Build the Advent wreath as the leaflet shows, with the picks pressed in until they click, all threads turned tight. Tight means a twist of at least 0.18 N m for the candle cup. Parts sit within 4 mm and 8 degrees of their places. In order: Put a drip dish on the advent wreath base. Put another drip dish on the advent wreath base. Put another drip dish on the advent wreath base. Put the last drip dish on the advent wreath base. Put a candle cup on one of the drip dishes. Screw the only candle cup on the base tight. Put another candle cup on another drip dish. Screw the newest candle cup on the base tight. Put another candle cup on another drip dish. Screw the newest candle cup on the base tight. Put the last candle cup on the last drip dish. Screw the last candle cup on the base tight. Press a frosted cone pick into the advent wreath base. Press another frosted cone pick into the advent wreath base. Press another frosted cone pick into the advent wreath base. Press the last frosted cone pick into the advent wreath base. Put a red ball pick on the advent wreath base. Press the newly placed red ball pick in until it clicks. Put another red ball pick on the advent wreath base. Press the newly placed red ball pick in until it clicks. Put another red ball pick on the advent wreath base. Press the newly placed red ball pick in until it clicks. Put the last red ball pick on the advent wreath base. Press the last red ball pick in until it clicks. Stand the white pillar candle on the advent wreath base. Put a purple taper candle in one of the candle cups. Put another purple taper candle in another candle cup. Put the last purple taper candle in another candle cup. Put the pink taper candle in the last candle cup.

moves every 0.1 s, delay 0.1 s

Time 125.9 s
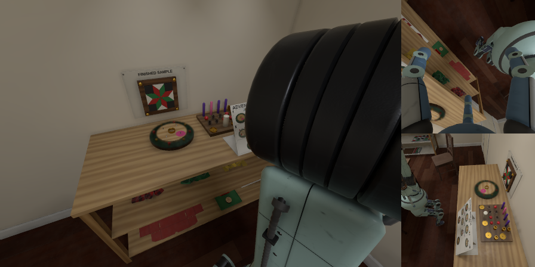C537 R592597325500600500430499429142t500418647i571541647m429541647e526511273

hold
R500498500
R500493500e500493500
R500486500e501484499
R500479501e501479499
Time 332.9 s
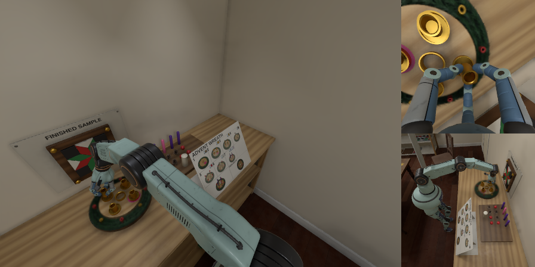C537 R381672359478595479405485529023t500481646i516509646m482510647e461582324

R501502500t499517492
R501503500t499517492
R501504500t499517492
R500503500t499517492i485493493
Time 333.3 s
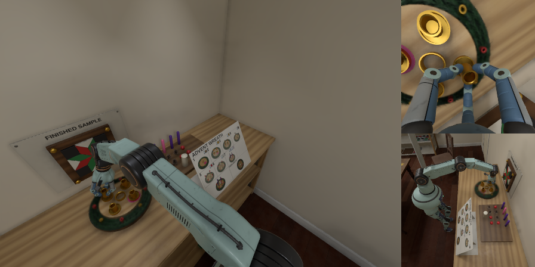C537 R381673359478595479405485529023t500481646i516509646m482510647e461583324

R500503500t499517492
R500502500t499517491m522484484
R500502500t499517492m523484484
Rt499517492
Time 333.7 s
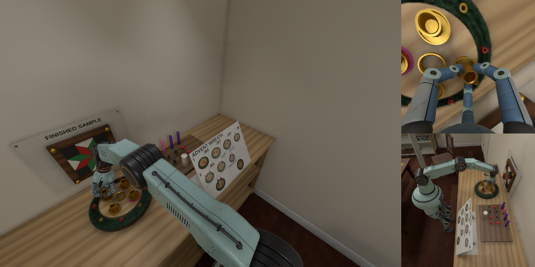C537 R381675359478595479405485529023t500481646i516509646m482510646e461583324

R500502500t499517491m522484484
Rt499517492
R500502500t499517491
R500501500t499517491m522483484
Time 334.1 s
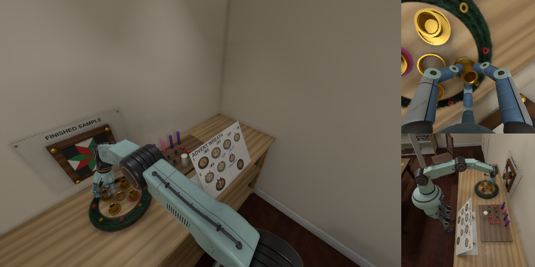C537 R381675359478595479405485529023t500481646i517509646m482510646e461584325

R500502500t499517492
R500503501t499517492i484494493
R500504501t499517492
R500500500t499517492m522483484
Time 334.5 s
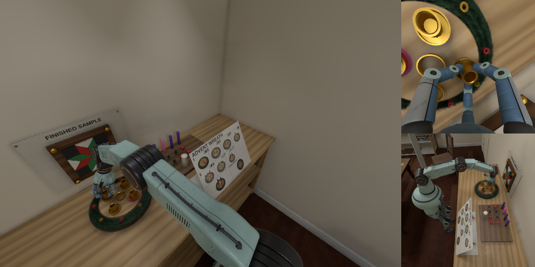C537 R381676359478595479405485529023t500481646i517509646m482510646e460585325

Rt499517492m521484485
Rt499517491
Rt499517492
Rt499517491
Rt499517492
Rt499517492
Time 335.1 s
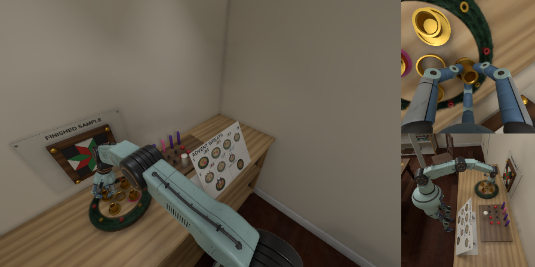C537 R381676359478595479405485529023t500481646i517509646m482510646e460584325

R500500501498508498500t499515493i486495494m519485487
R500500501495521496500t499514494i488496495m518486489
R500500501492534493500t499513494i489497495m516486489
R500500500490544490500t499512495i489498496m515486490
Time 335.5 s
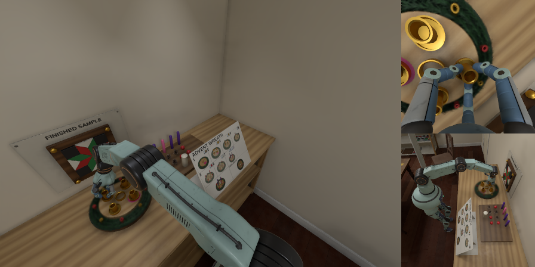C537 R381676359478595479413491549023t500481646i518508647m483511646e460584325

R500500500488549489500t499512495i489499496
R500500500488551489500t499512494m513486491
R500500499490541491500t499513494i489500496m512486492
R500500499493528494500m511487493
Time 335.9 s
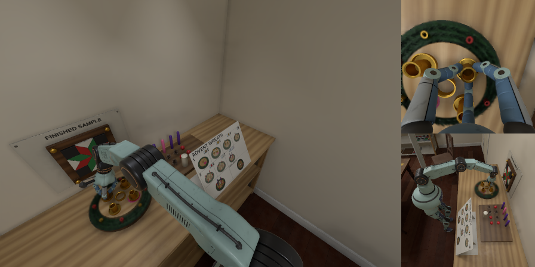C537 R381676359478595480467512593023t500479647i518508647m484510644e460584324

R499501499495519496500t499514494
R499501499495517497500t499514494m510488494
R499501499495516497500t499514494i491497497
R499501500495517497500
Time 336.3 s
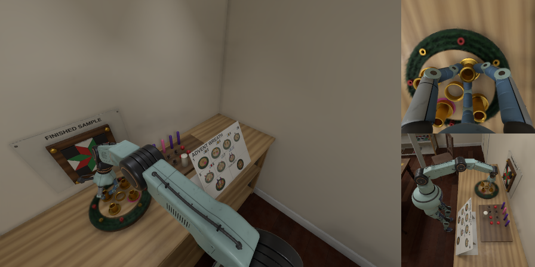C537 R381676359478595479500521598023t500480647i517510646m483508644e460584324

R499501500493525495500
R499501500490539492500t499513494i492495496m511491494
R499501500488548490500
R499500500488550489500
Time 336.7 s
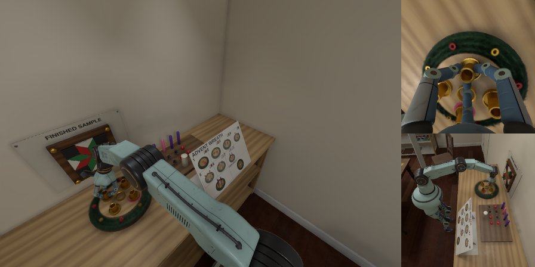C537 R381676359478595479543529585023t500480647i517510646m483507644e460584325

R499500500488551489500
R500500500488551489500t499513494i493494497m513492494
R500500500487551489500
R500501500487551489500
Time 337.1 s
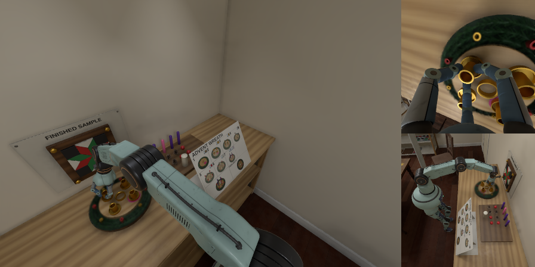C537 R381676359478595480593527526023t500480647i517510645m482507645e460584324

R500501500488551489500
R500501500487551489500
R500502500490538492500t499513494i491494498m514494493
R501502500495517497500
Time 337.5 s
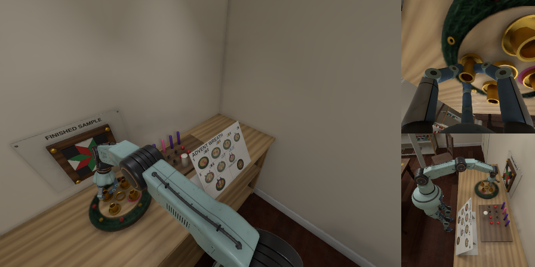C537 R381676359478595480585508449023t500481646i518509645m481507646e460584325

R501502499498504499500
hold
Rt499512494i490493496m515494492
R500500500500500500500
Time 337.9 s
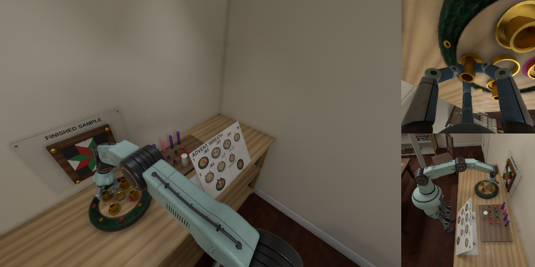C537 R381676359479596480583507445023t500481646i518509646m482507646e460584324

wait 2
Rt499512494m515495492
Rt499512494
R500500500500500500500t499512495
hold
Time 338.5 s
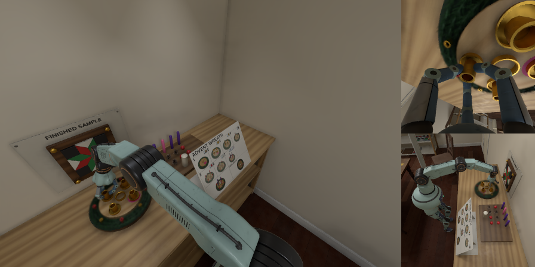C537 R381676359479596480583507445023t500481646i518509646m482508646e460584324

hold
Rt499512495m516496493
R501500500499499501500t499508496i493495497m510497495
R501502500499497502500t500502499i498499499m502499499
R501503500500494502500t500498500i501501500m499501500
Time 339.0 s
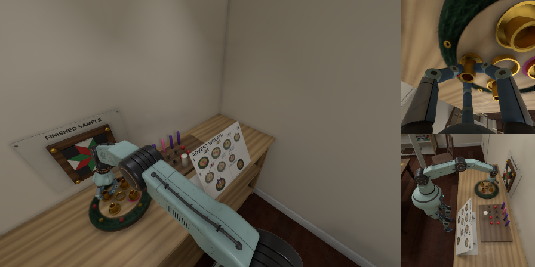C537 R381676359479596480583507445023t500481646i518510646m482508646e460584324

R501503499501489503500t500496500i503502500m497502500
R500502499503481504500t500496500i504502501m497503500
R500501500507466508500
R500500500511454511500i502501500
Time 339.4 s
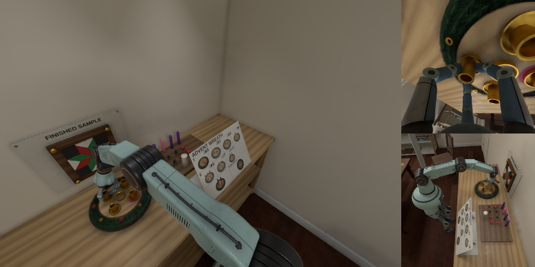C537 R381677359479595479591512461030t500478647i520511646m479510647e460585325

R500499500512449511500
R500499500512448511500t500499500m500501500
R500501500512448512500
R500500501512448512500t500499500m500502500
